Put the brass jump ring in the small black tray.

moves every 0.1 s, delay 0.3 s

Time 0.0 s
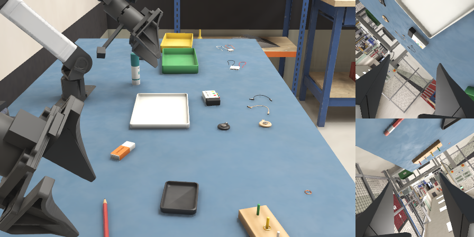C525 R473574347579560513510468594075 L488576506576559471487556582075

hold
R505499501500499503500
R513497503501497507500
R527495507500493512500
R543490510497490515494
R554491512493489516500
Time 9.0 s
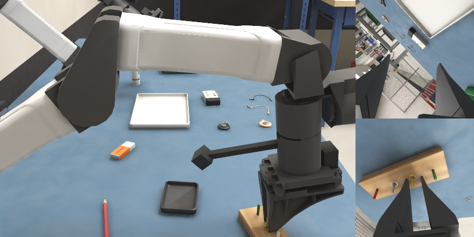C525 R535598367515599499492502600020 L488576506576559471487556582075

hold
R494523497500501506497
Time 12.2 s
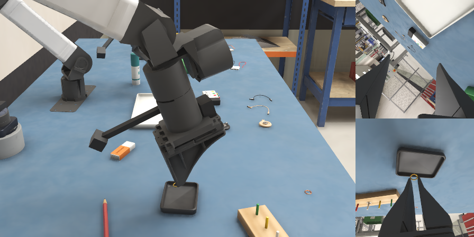C525 R500593388534593509467503594011 L488576506576559471487556582075

R507519501499499496500
R505518500498499498500
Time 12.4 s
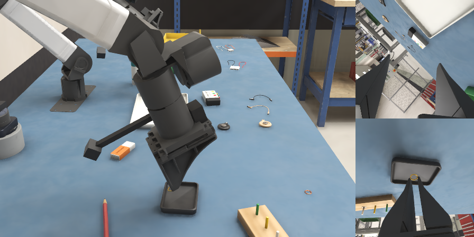C525 R500596389537592511466503594011 L488576506576559471487556582075

R503516499
hold
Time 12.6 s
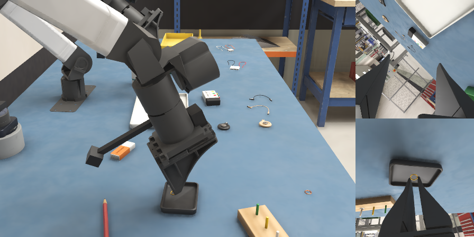C525 R501598389540591512466503594011 L488576506576559471487556582075

hold
hold
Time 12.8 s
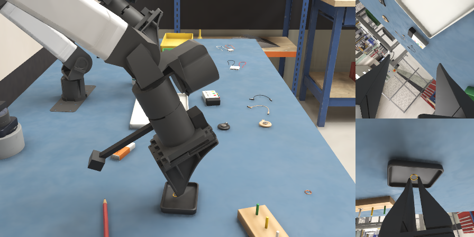C525 R502599390541591512466503594011 L488576506576559471487556582075

hold
R498511497497499501515
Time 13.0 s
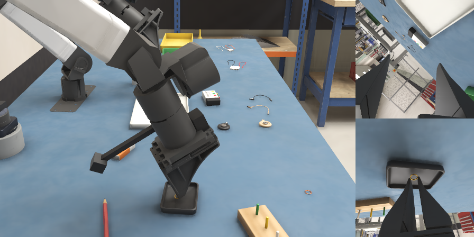C525 R502599390541590512466503594011 L488576506576559471487556582075

hold
hold
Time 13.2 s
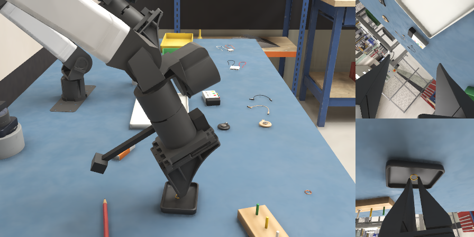C525 R503599390542590512466503594011 L488576506576559471487556582075

hold
R498508497
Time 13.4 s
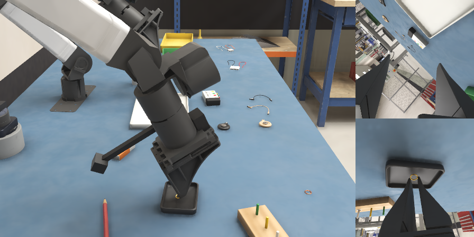C525 R503599390542590512466503594023 L488576506576559471487556582075

R500490498498499499500
R501470499499499498506
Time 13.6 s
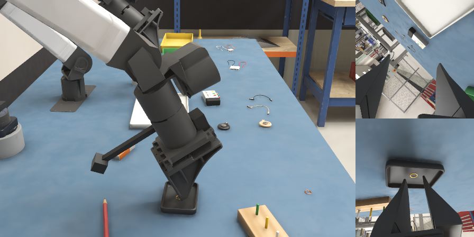C525 R503599390542590512466503594026 L488576506576559471487556582075

R497452498499500497500
R491436497500501497508
R485426495
R476428493
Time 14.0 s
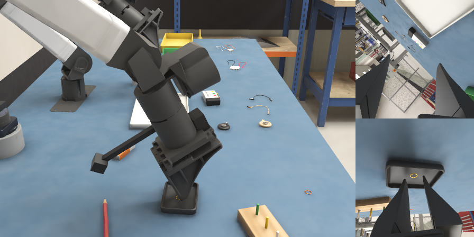C525 R502599389540591512466503594032 L488576506576559471487556582075

R471442491
R470458491
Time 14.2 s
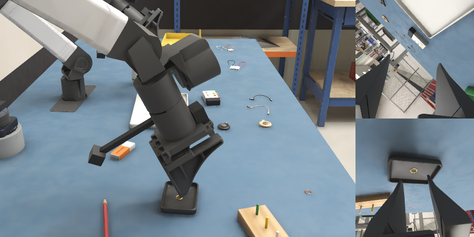C525 R502591389542590512466503594039 L488576506576559471487556582075

R475473492498502503500
hold
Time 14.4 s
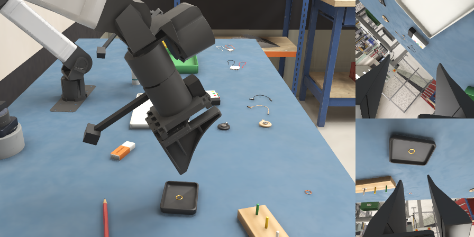C525 R501580389546588514466503594039 L488576506576559471487556582075

hold
hold
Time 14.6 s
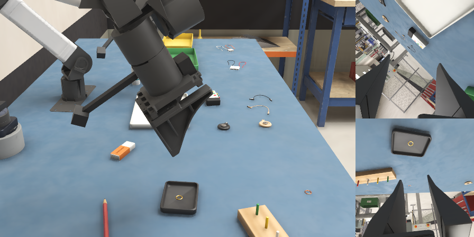C525 R497574388545588514466503594039 L488576506576559471487556582075

hold
R499488499
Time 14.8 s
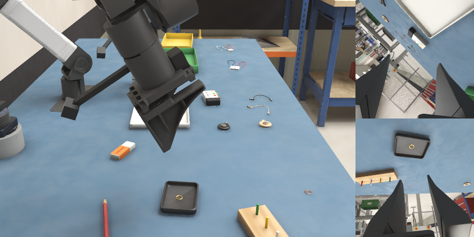C525 R494574387543589513466503594039 L488576506576559471487556582075

hold
hold
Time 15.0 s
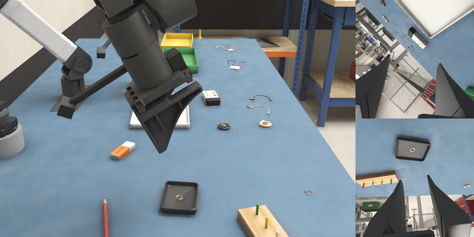C525 R494574387542590513466503594039 L488576506576559471487556582075

hold
hold
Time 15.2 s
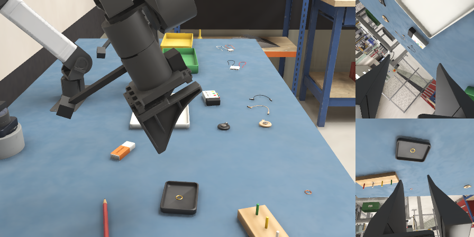C525 R493574387542590512466503594039 L488576506576559471487556582075

hold
hold
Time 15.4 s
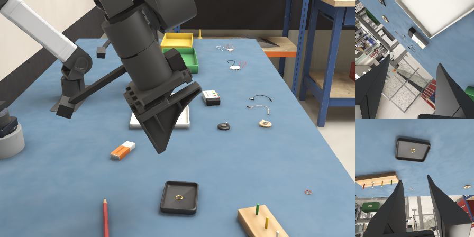C525 R493574387542590512466503594039 L488576506576559471487556582075

hold
hold
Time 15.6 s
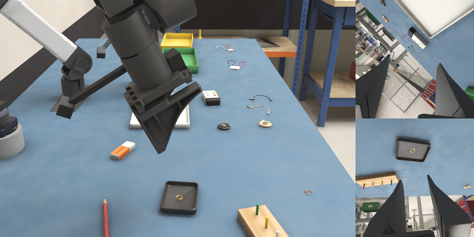C525 R493574387542590512466503594039 L488576506576559471487556582075

hold
hold
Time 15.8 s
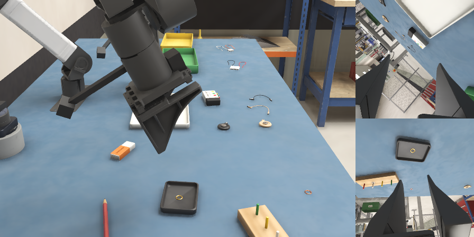C525 R493574387542590512466503594039 L488576506576559471487556582075

done
